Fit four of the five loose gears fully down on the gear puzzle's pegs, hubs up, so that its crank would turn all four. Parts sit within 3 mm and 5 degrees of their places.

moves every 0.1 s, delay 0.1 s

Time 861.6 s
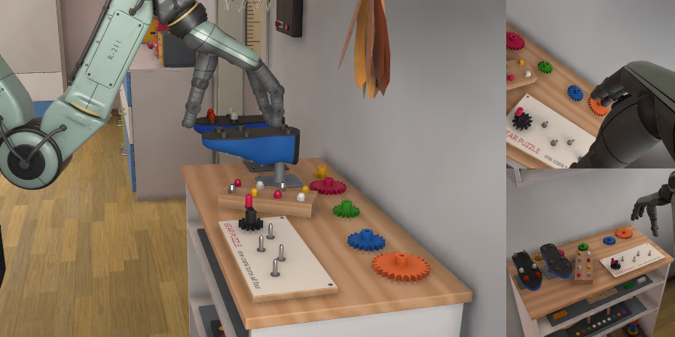C519 R498566507500600500597500523115t519487648i527625649m505626650r484626645e420579494

hold
Rm500498500
Ri497500500m500477498r500488501
Ri495500500m501448482r500451492
Ri493500499m502436455r502430465
Rm502455450r503442438
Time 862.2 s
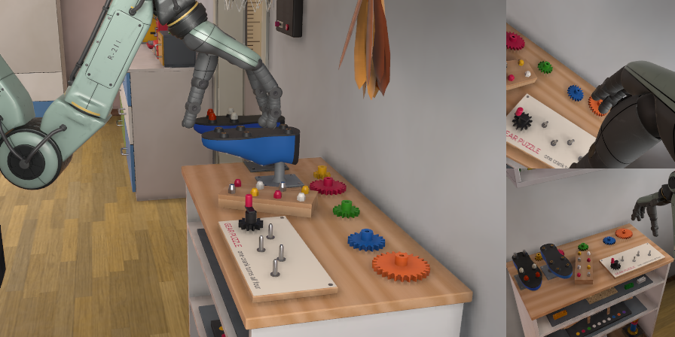C519 R498566507500600500597500523105t519487648i524625649m505597646r484606646e420579494

Rm502481466r503474446
Rm501496487
Rm500499493r500500491
Ri500501500m500500494r500500498
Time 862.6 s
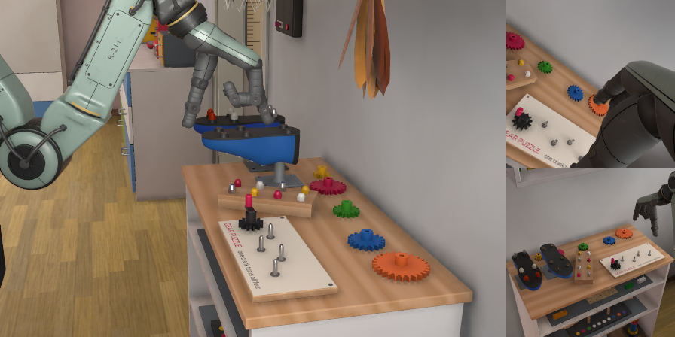C519 R498566507500600500597500523081t520487647i520621650m508553596r486548582e420579494

R502502500499498499500t500503501i500497500
R505506499498496499500t500507501i500493500
R506509498497494498500t500510501i500491500
R507509498497493497500t500511500i500491500
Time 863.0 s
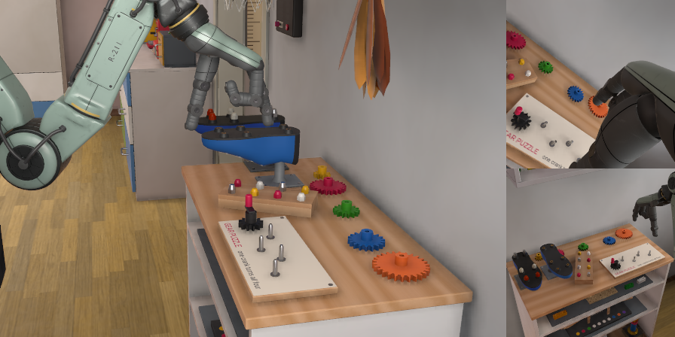C519 R499567506501600498597500526075t520490648i520617650m508553590r486548580e419579494

R507509499497492497500t500510500i500490500
R506508499496492497500t500510500i500490500
R506508499496492497500t500510500i500490500
R506508499496492497500t500511500i500490500
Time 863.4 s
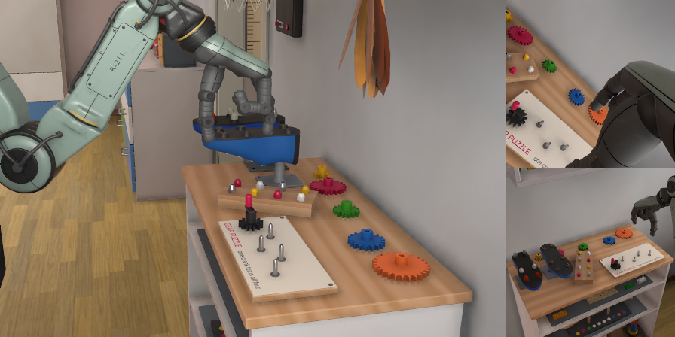C519 R502571506505600493593498537055t520504649i520604650m508553590r486548580e417580493

R505507499496492497500t500511500i500489500
R505507499497492497500t500510500i500489500
R505507499497492497500t500510500i500495500
R505507499496492497500t500499500i500499500
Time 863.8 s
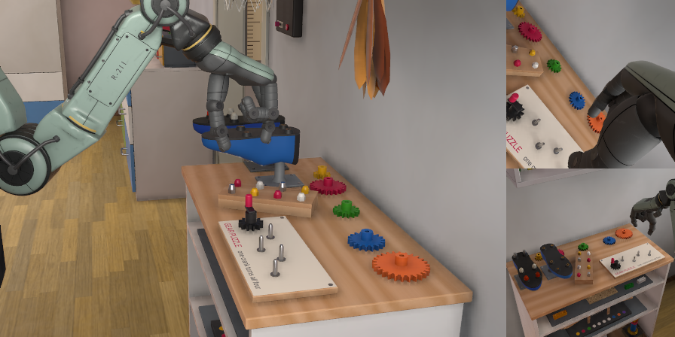C519 R505575505511599489587496549035t520517649i520590650m508553590r486548580e416581493

R505507498496492497500t500503499i500494499m500500499r500500499
R505507498496492497500t499500500i500498500m501500500r501500500
R504507499496492497500t500505500m500500501
R505507499497491497500t500501500i499500500m500500501
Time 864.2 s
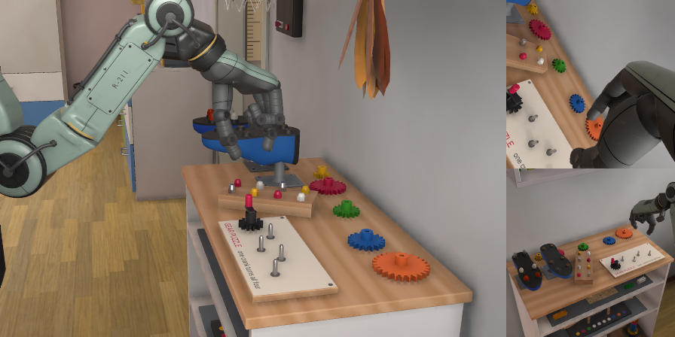C519 R507577504516598485581496559029t520521648i520586650m508552589r486548580e414582492

R505507499497491498500t500507499i500493499m500500498r499500498
R505507499496492497500t500501500i499500500m499500500r499500500
R505507498496492497500t500503500i500499500
R505508498496492497500t500500501i500504500m500500501
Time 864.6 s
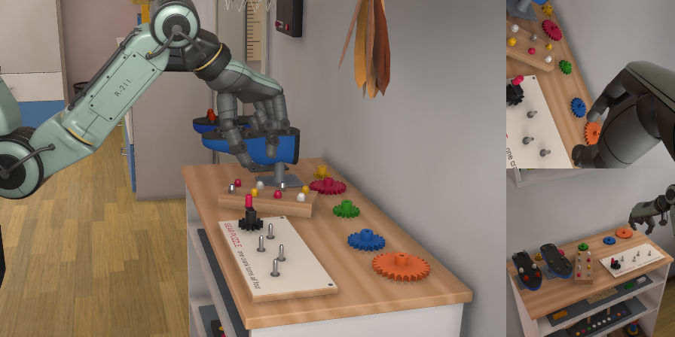C519 R510581504523595481571496570023t519526648i520583650m508552589r486548579e413582492

R505508499497492497500i500502500
R505509499497492498500
R506509498496492497500
R507509498496492497500
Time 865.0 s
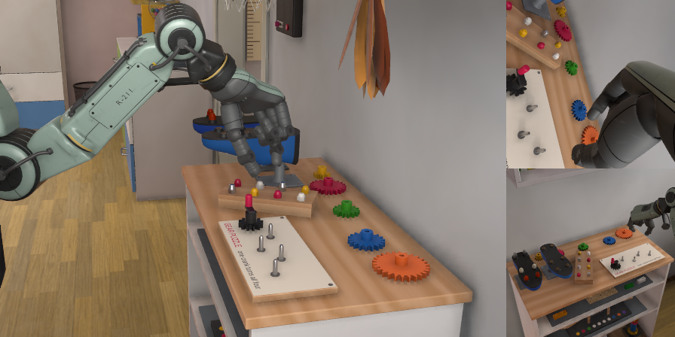C519 R512584503529594480563497578024t519526649i520586650m508552590r486548580e413582491

R507509498497493497500
R506508498497494498500
R504506499498496499500
hold
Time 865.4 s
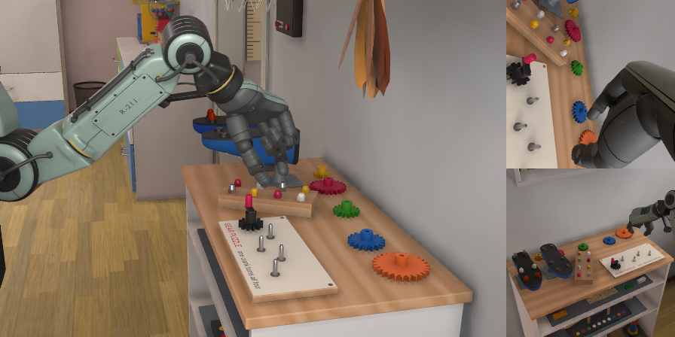C519 R515588502535591479553499585024t519526649i520586650m508552590r486548580e412582490

hold
hold
B500500504
B500500514
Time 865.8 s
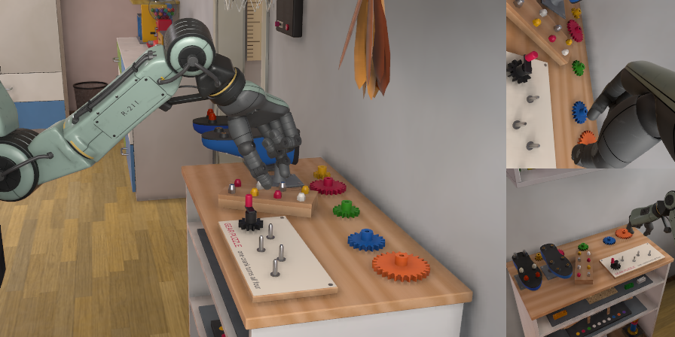C519 R516589502536591478551500586024t519526649i520586650m508552590r486548580e413582490

B500500528
B500500541
R500500502 B500500549
B500500554
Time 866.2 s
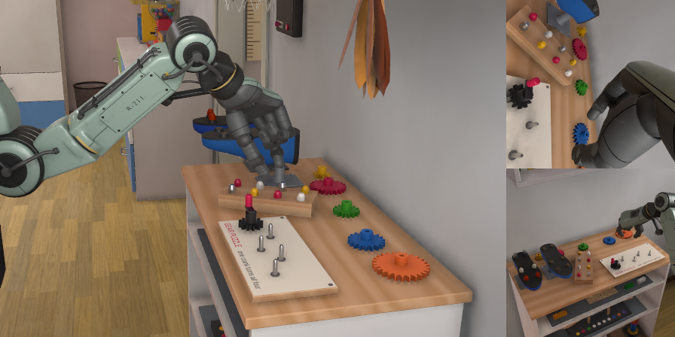C519 R514589518538591482543500590024t519526649i520586650m508552590r486548580e412582495

B500500555
R499500500 B500500552
B500500545
B500500535
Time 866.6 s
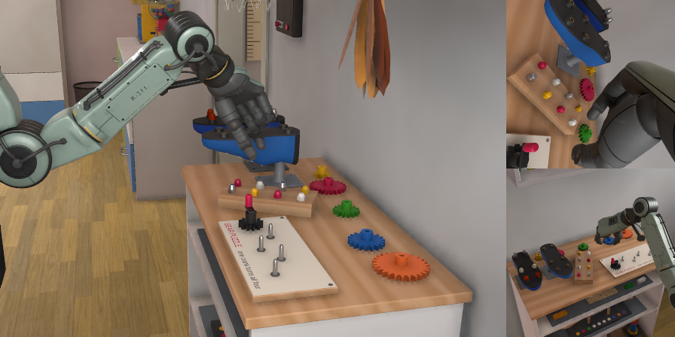C519 R507589545541591488527500596024t519526649i520586650m508552590r486548580e410582505

R501500499 B500500522
B501500509
R501500498 B507500501
B518500499
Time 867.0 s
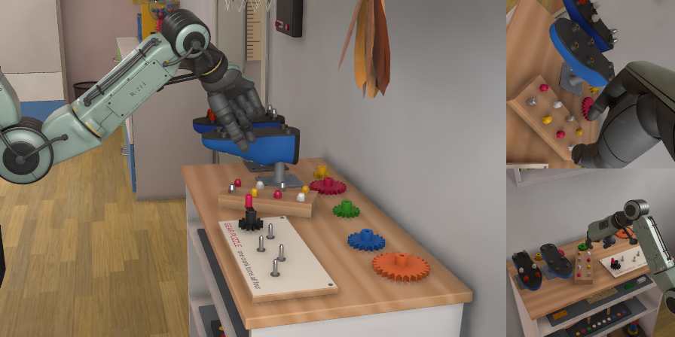C519 R504589554541591491522500598024t519526649i520586650m508552590r486548580e409582510

B530500499
B540500499
B548500499
B552500500
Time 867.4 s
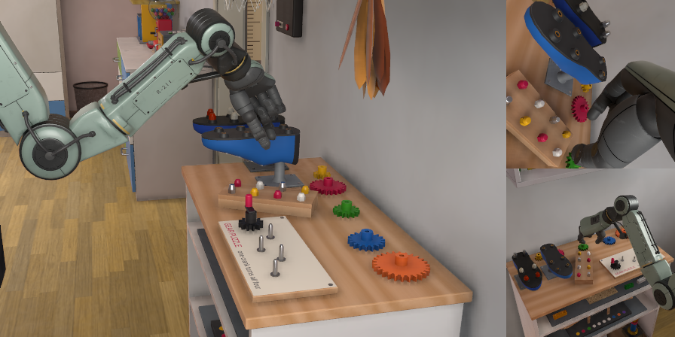C519 R514589559541591491522500598024t519526649i520586650m508552590r486548580e419582516

B553500500
B550500500
B545500500
B537500500
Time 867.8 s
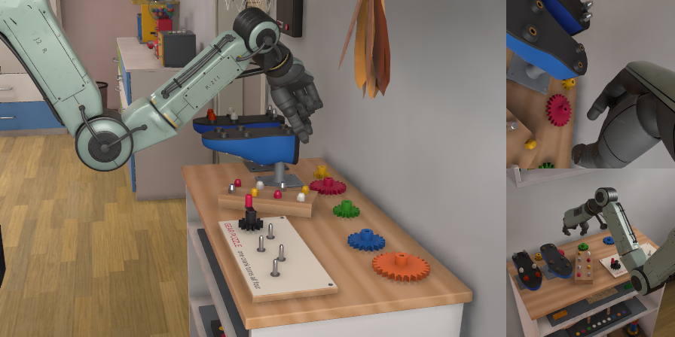C519 R536589573541591491522500598024t519526649i520586650m508552590r486548580e439582528

B527500500
B514500500
hold
hold
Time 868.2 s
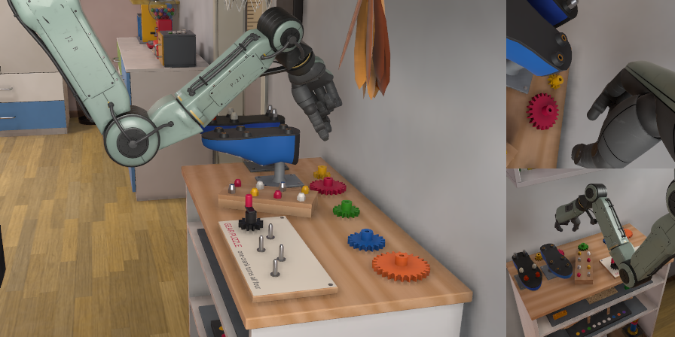C519 R545590578541591490522500598024t519526649i520586650m508552590r486548580e450582535

hold
hold
hold
R502507505500500501500
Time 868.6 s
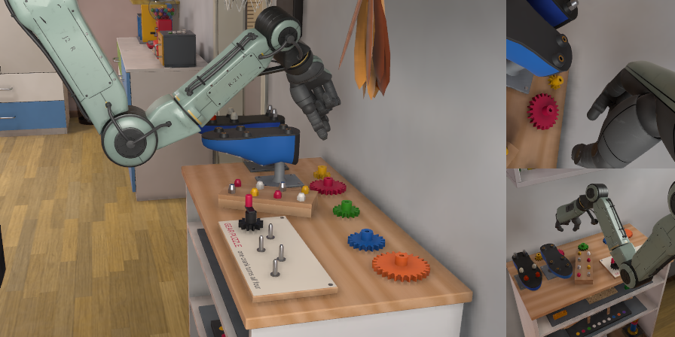C519 R544589578541591491522500598024t519526649i520586650m508552590r486548580e449582534

R503514511500500502500
R507523518501499503500
R510531524502499505500
R511535526502499506500
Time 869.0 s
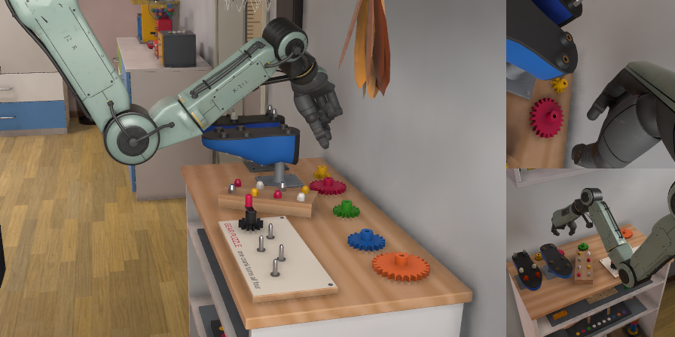C519 R546595582538592491521500598024t519526649i520586650m508552590r486548580e450582536

R510533524501499505500
R507525519501499503500
R504516513501500502500
R502507506
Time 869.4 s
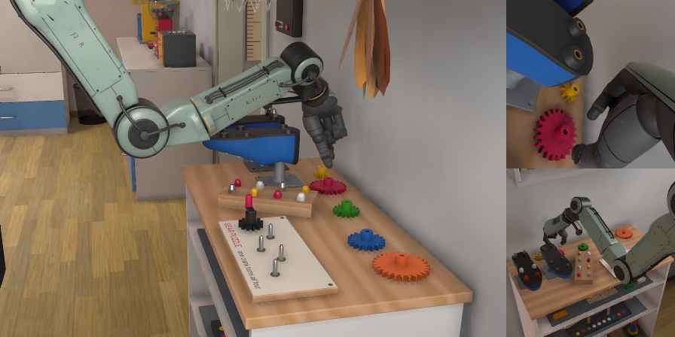C519 R550610593530595493520501598024t519526649i520586650m508552590r486548580e454580539

R500502501
hold
hold
R500507500t500503499i500499500
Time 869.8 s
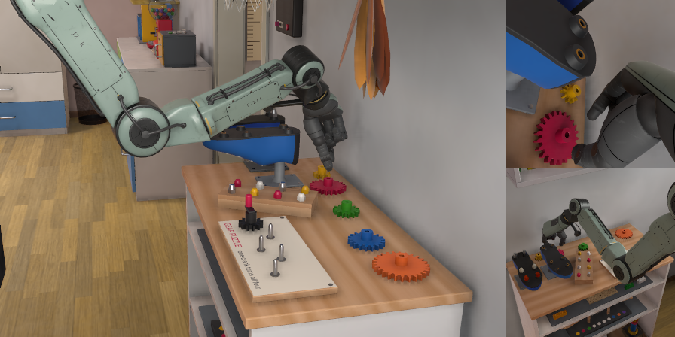C519 R550611594530595493520501598024t519526649i520586650m508552590r486548580e454579540

R500515500501500499500t500504499i500496500
R499519499t500502500i499500500
R499519499t500505499i500496499m500500499r500500499
R500516499t500499500i500499500m500501500r501500500
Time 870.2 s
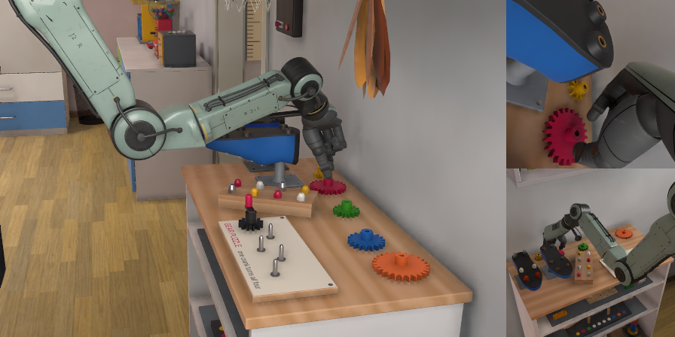C519 R550618594531595494520500598020t520529649i520585650m508552589r486548580e452581539

R500512500t500501500i500498500
R500506500t501506499i501494499m500500498r500500498
R499502500t501513497i502488497m500500496r500500496
Rt500498500i500502500m500500501r500500501
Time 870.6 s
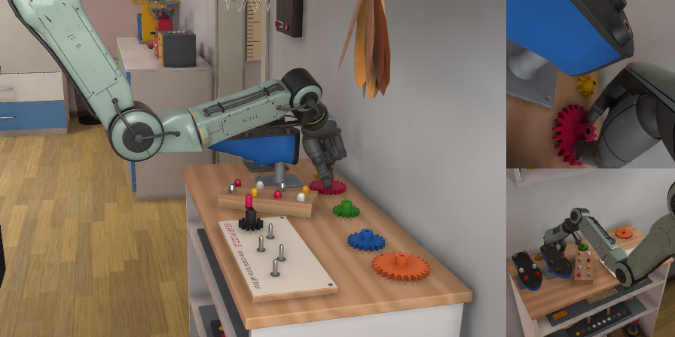C519 R550622594531595494520500598013t520534648i521580649m508553588r487548578e451581539

Rt499494502i499505502
Rt499495502
Rt500506499i500495499m500500499r500500498
Rt501515497i502486497m500499496r500500496
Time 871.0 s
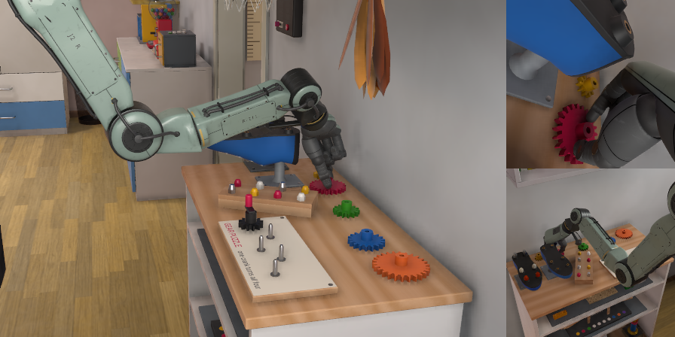C519 R550622594531595494520500598017t519532649i520582650m508553589r487548580e451581539

Rt501514497i502486497
Rt501511497i502490497m500500496r500500496
Rm500500496
R500498500t501511497i501490497m500500496r500500497
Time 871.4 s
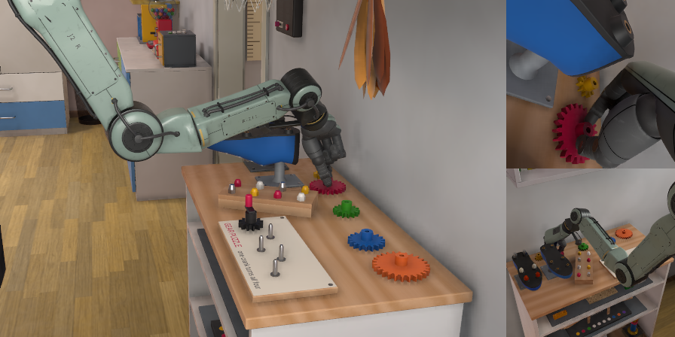C519 R550622594531595494520499598005t520539647i521575649m508552584r487548575e451581539

R500491500m500500496r500500497
R500482498m500500496r500501497
R498472489500501500500m500500496r500501497
R496466480500502500500
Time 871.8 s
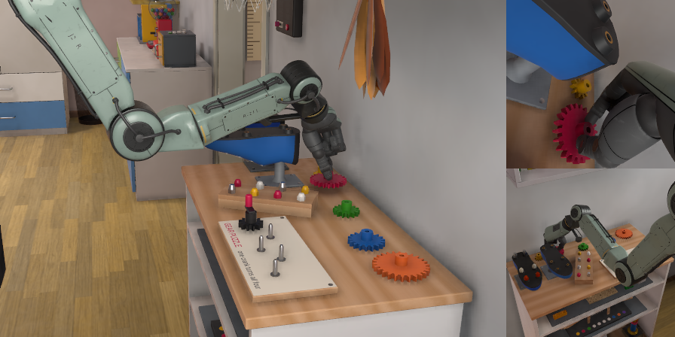C519 R550617593531595494521499598005t519540647i521575649m508552579r487549571e451581539

R493468469500503500500t502511497i502489497m500501498r499501498
R490474460500504501500
R485481456500504501500
R482486455500504501500m500501499r500502499
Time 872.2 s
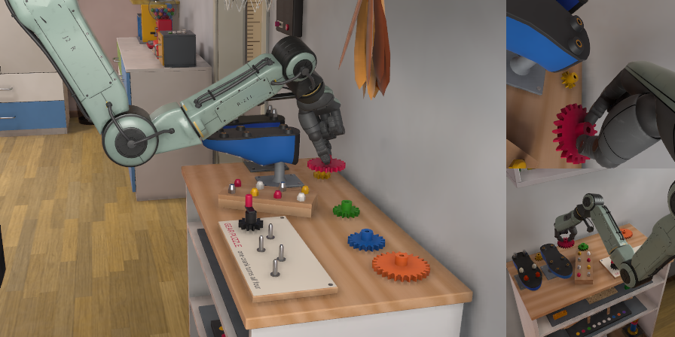C519 R546603578531595493525499597005t520540647i521575649m508553577r486550569e450582534

R479491455499504501500
R477495455499505501500
R476499456499505500500
R475501456499504500500
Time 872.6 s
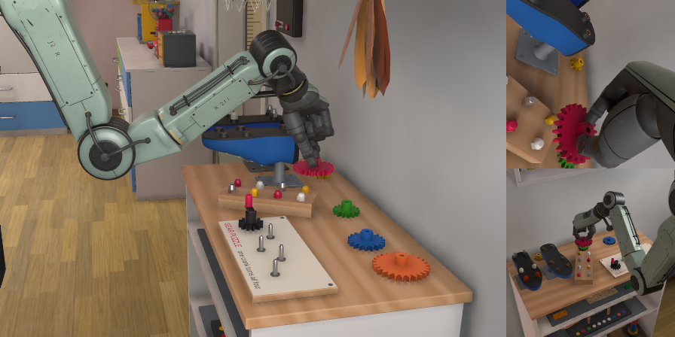C519 R537600558530595491532499595006t520539647i521575649m508554576r486552568e441586527

R475503456500504501500
R475505456500504501500
R475508456499504501500
R475510457499504501500
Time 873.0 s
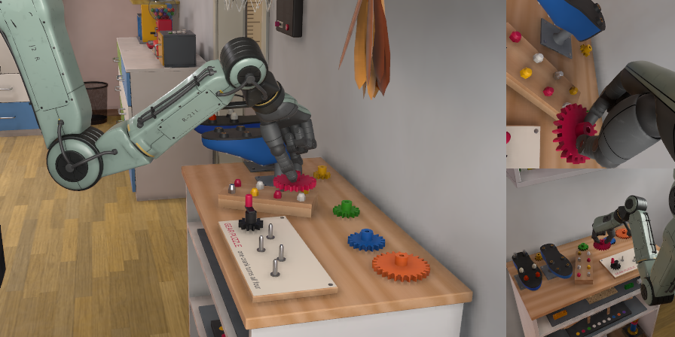C519 R526601539530595490537498593006t520539647i521575649m508554576r486552568e430590522

R478513459499504501500
R481516464499503501500
R486515474
R492512484
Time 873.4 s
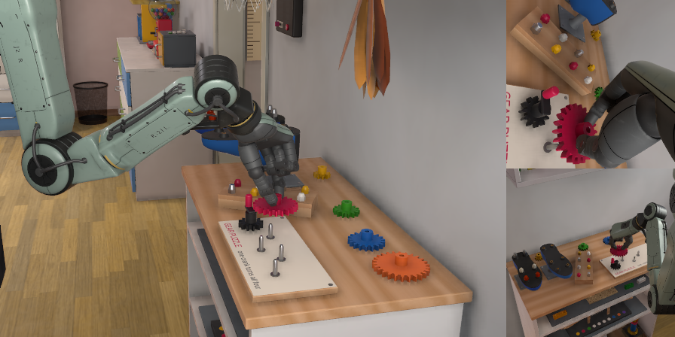C519 R517607522529595488542499591006t520539647i521575649m508554576r486552568e420591520

R496507493
R499503498
hold
hold
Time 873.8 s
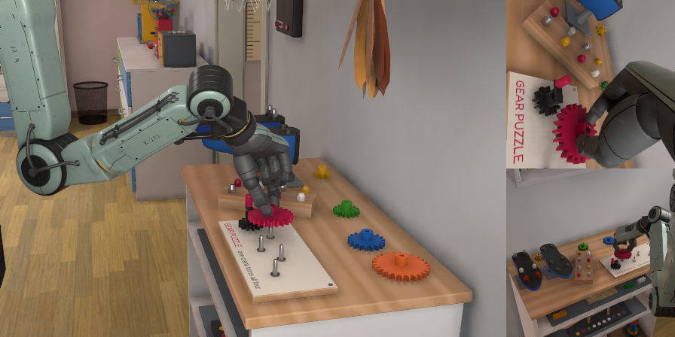C519 R515610519528595488542499591006t520539647i521575649m508554576r486552568e417591520

hold
R500500500500502500500
R500501500500504499500
R500502500500505499500t503512497
R499503500501504500500
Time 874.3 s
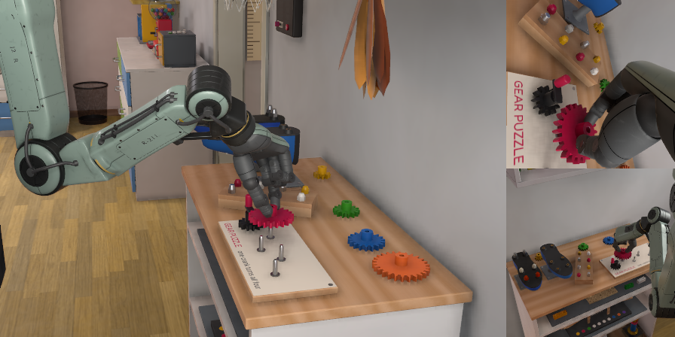C519 R515610519528595487545499589006t520539647i521575649m508554576r486552568e416592521

R500502500501504500500
R500502500500505499500
R500504500
R500505500500502500500
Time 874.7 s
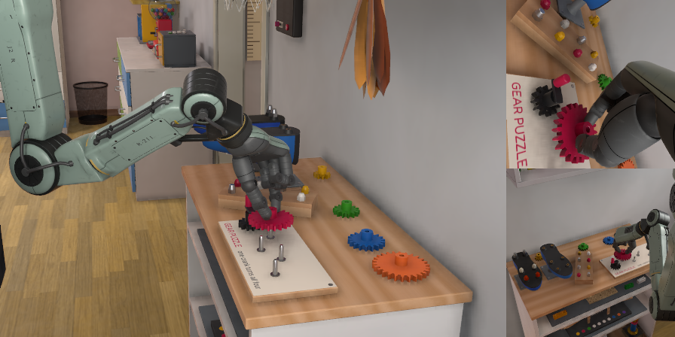C519 R515611519528595485551498586006t521540648i521575649m508554576r486552568e414592522

R500505500
R500505500
R500506500
R500505500
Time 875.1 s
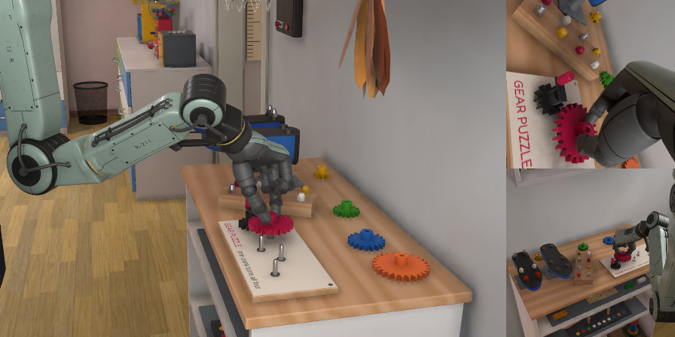C519 R515614519527595485552498585006t521540648i521575649m508554576r486552568e413592522

R500505500
R500505500
R500505500
R500505500
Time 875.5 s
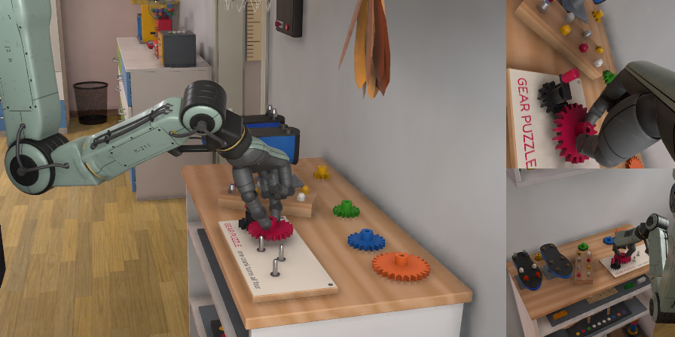C519 R515616519527595485552498585006t521540648i521575649m508554576r486552568e412592522

R499505501
R499505501
R500503500
R500501500
